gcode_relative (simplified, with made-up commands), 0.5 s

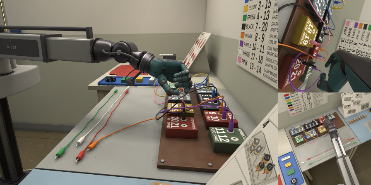R 872 -168 124, 53 -69 -48, 78 62 -3, 6, tips 18 30 104, 18 65 105, 6 36 87, -8 31 78, -18 32 70. Base. Camera 861 -760 314, -19 93 -30, 98 20 -2

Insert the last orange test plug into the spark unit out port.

G91 G1 X-98.0 Y-53.6 Z-23.3 A0.1 B2.1 C-19.7 S6.0
